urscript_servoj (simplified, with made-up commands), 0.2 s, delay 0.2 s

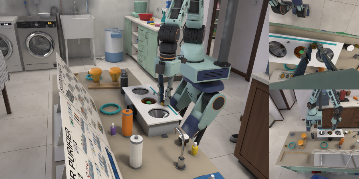R joints -49 26 -5 112 3 42 -160, 346 318 920, 0 0 -100, -39 92 0, 22. Torso joints 353. Base. Camera 753 1117 1361, -29 -86 -41, -95 31 2
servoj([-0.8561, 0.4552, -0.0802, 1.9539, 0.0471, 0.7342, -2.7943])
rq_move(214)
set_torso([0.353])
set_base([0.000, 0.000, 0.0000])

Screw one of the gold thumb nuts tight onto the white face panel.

servoj([-0.9701, 0.4602, -0.2243, 1.9580, 0.1537, 0.7354, -2.3677])
rq_move(234)
set_base([0.000, 0.000, 0.0001])
